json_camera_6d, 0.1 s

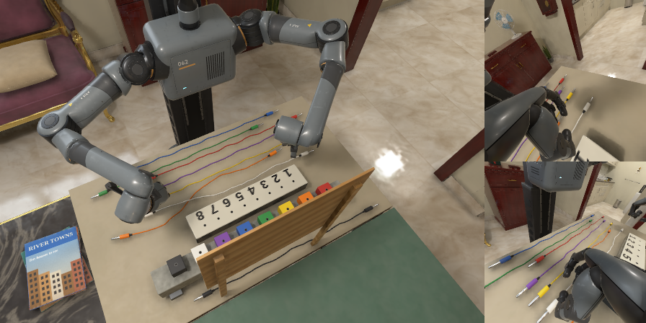R -304 125 1034, -40 40 83, 63 -54 56, 13, tips 17 26 108, 26 66 108, 6 44 74, -13 40 67. L 180 -43 1117, 16 66 74, -3 75 -66, 13, tips 17 -26 108, 26 -66 108, 6 -44 75, -13 -40 67. Base. Camera 1896, 3 -52 -86
{"right": {"position": [-0.304, 0.125, 1.034], "rotation": [-0.665, -0.746, 0.038, 0.633, -0.536, 0.559], "gripper": 0.013, "thumb": [0.017, 0.026, 0.108], "index": [0.026, 0.066, 0.108], "middle": [0.006, 0.044, 0.074], "ring": [-0.013, 0.040, 0.067]}, "left": {"position": [0.180, -0.043, 1.117], "rotation": [0.987, -0.087, -0.138, -0.027, 0.749, -0.662], "gripper": 0.013, "thumb": [0.017, -0.026, 0.108], "index": [0.026, -0.066, 0.108], "middle": [0.006, -0.044, 0.075], "ring": [-0.013, -0.040, 0.067]}, "base": [0.000, 0.000, 0.000]}

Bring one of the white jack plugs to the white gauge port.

{"right": {"position": [-0.302, 0.131, 1.044], "rotation": [-0.733, -0.680, -0.022, 0.543, -0.604, 0.583], "gripper": 0.013, "thumb": [0.017, 0.026, 0.108], "index": [0.026, 0.067, 0.108], "middle": [0.006, 0.044, 0.075], "ring": [-0.013, 0.040, 0.067]}, "left": {"position": [0.189, -0.044, 1.137], "rotation": [0.971, -0.223, -0.084, 0.123, 0.772, -0.623], "gripper": 0.013, "thumb": [0.017, -0.026, 0.108], "index": [0.026, -0.067, 0.108], "middle": [0.006, -0.044, 0.075], "ring": [-0.013, -0.040, 0.067]}, "base": [0.000, 0.000, 0.000]}
